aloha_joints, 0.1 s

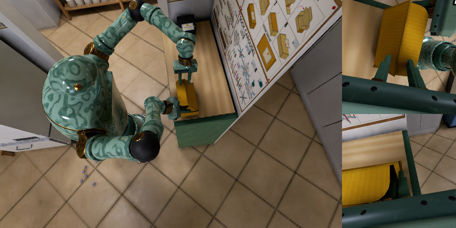R joints 139 16 -131 129 -160 82 102, 541 -83 92, 81 2 -59, 5 -100 3, 1. L joints 133 23 -114 84 -69 83 -64, 542 51 158, -8 -34 -94, -100 1 9, 34. Torso joints 223. Base. Camera 469 -402 911, -2 35 -93, 99 -12 -7
[2.317, 0.393, -1.990, 1.460, -1.200, 1.447, -1.122, 0.31, 2.422, 0.279, -2.287, 2.250, -2.791, 1.428, 1.779, 0.01, 0.223, 0.000, 0.000, 0.000]

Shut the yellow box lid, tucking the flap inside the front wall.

[2.315, 0.397, -1.987, 1.461, -1.205, 1.447, -1.121, 0.31, 2.416, 0.284, -2.285, 2.242, -2.780, 1.408, 1.767, 0.00, 0.223, 0.000, 0.000, 0.000]
